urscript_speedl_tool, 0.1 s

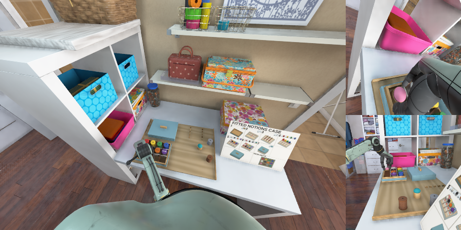R -233 808 387, 0 100 0, -51 0 86, 29, tips 19 23 149, 19 89 150, 8 52 80, -13 50 71. Base. Head 33 46. Camera 877, 0 72 70, 100 0 0

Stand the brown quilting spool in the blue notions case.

speedl(in_tool([0.000, 0.000, 0.000, 0.00, 0.00, 0.00]), a=5)
rq_move(186)
set_thumb([0.000, 0.000, 0.000])
set_index([0.000, 0.000, 0.000])
set_middle([0.000, 0.013, 0.013])
set_ring([0.000, -0.006, 0.027])
set_base([0.000, 0.000, 0.00])
set_head([0.00, 0.00])
